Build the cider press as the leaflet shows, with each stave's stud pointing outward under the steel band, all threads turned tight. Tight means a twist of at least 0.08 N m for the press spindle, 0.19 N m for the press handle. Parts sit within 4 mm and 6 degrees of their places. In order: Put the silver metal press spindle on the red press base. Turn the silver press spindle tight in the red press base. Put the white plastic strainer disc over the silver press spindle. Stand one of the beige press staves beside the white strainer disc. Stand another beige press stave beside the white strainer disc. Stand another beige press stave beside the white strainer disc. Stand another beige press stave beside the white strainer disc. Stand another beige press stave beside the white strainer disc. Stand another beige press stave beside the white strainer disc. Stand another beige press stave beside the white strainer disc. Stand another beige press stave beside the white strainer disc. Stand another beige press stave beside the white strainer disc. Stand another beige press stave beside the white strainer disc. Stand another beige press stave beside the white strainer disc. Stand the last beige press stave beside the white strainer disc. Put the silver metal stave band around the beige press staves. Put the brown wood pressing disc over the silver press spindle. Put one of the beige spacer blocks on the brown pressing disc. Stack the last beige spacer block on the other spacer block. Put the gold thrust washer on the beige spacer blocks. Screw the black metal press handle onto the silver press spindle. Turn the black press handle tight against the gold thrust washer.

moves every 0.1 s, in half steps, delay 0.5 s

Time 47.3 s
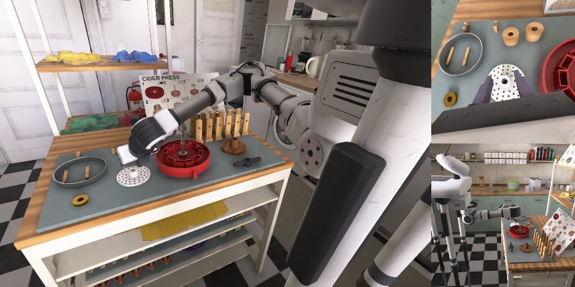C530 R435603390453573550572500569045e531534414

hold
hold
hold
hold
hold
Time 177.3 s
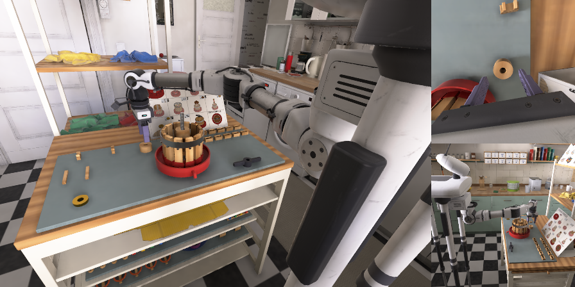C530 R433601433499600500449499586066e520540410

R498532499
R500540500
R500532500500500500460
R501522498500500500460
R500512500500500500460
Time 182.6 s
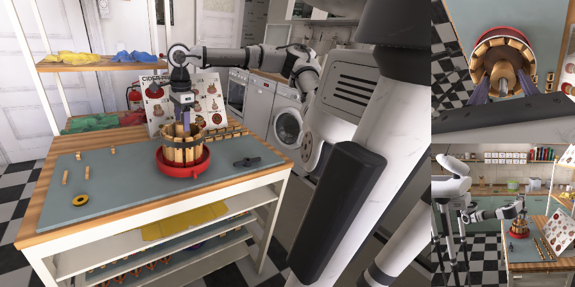C530 R476577412501600501449499586060e565521416

R471434478
R447448458
R429486442
R419526434
R417550431499500502500
R417554431499500502497
R419552432
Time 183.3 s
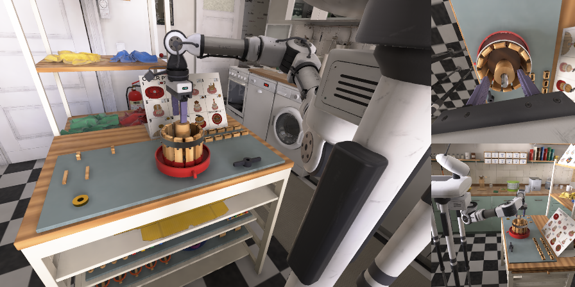C530 R474569411500600502449499586060e563517415

R419552432
R419554432
R419554432
R418554433
R418552433
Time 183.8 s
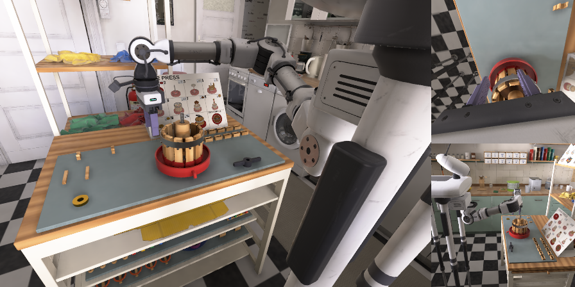C530 R452575393500600501449500586060e542518413

R419554432
R419552432
R420552433
R425552437
R441550453
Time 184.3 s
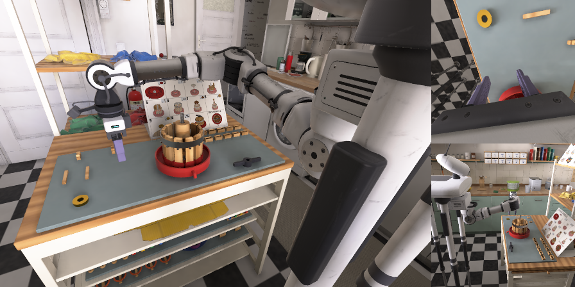C530 R431588376500600500449500586057e518525406

R463546471
R483530489
R494516494
hold
R500502500499500502500
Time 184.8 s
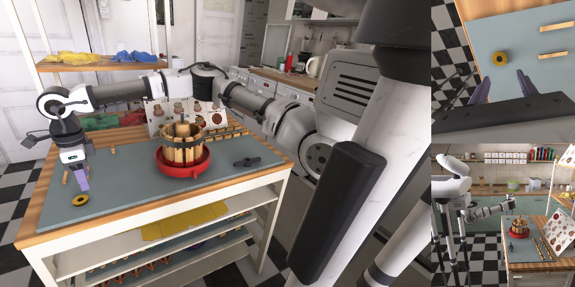C530 R411601360500600500449500586057e496534392

hold
hold
hold
R502516501
R503532499
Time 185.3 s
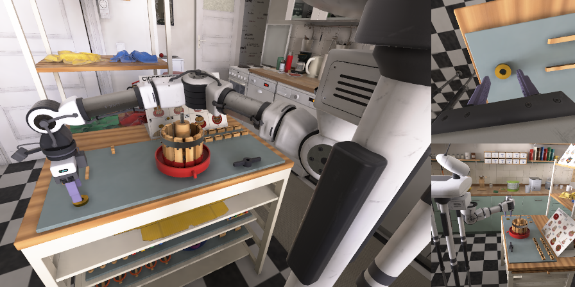C530 R407607357500600500449500586057e491539387

R503540499
R500532500500500500460
R500520500500500500460
R500510500500500500460
R500504500
hold
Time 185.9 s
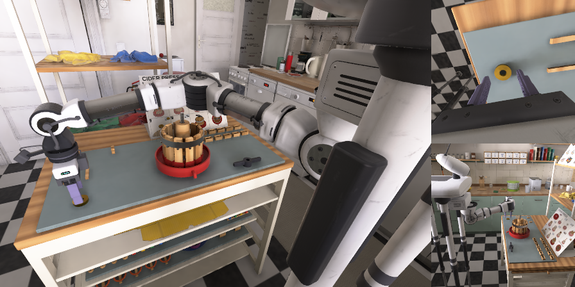C530 R408610357499600500449500586057e492540388

R500500500500500500460
R500500500500500500490
R500500500500500500490
R500500500500500500490
hold
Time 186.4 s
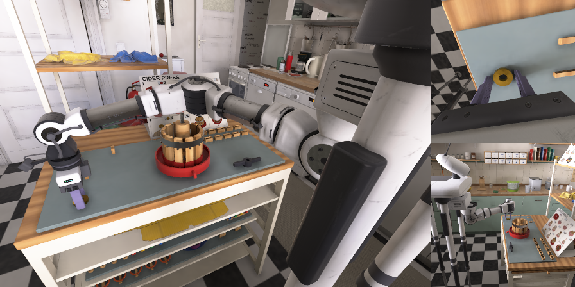C530 R408615357499600500449500586049e491543388

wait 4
R504478505
R514454512
R534438530
R557436546
R568436559
R571436558
R571436558
R573438559
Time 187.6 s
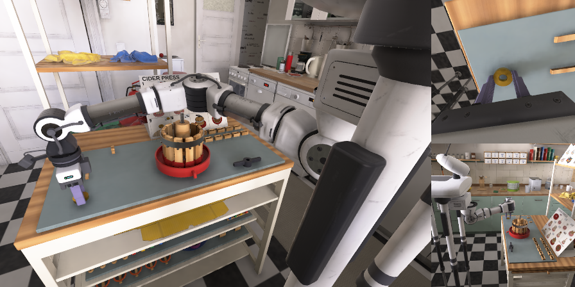C530 R408612358499600500449500586037e493540389

R572438561
R572438561
R571436558
R571438558
R572438561
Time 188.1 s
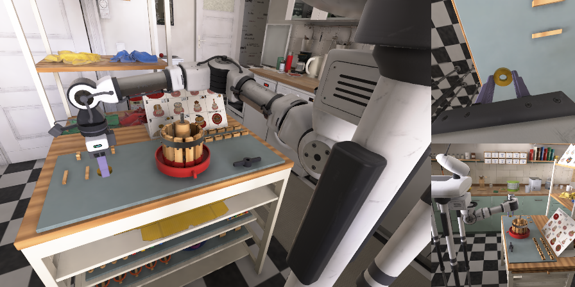C530 R425595371499600500449499586037e510530402

R572438561
R572438561
R571438558
R570438560
R570440560
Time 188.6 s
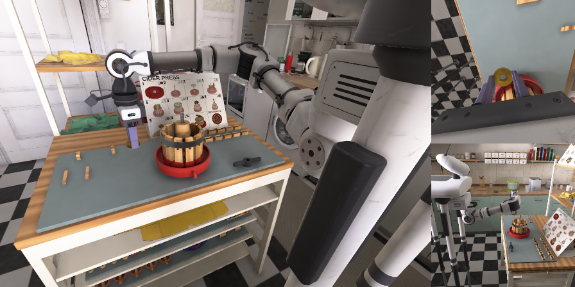C530 R443579386499600501449499586037e530521410

R570446560
R567460554
R547494539
R525526520
R508532506
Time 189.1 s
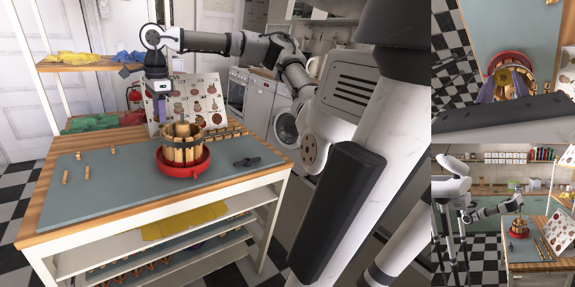C530 R462564401499600501449499586037e551514413

R502518501
R500506500
hold
hold
hold
